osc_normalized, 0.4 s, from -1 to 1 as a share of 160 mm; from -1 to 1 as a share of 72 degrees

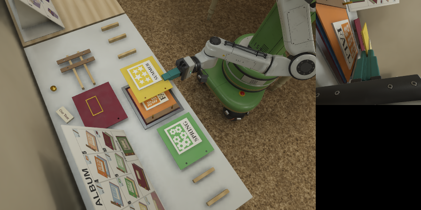R 776 60 70, 100 0 -1, 1 1 100, 2. Base. Camera 1069 420 773, -26 -34 -90, -87 50 6

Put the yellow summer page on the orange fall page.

[0.021, 0.366, -0.088, 0.000, -0.006, 0.006, 1.00, 0.000, 0.000, 0.000]
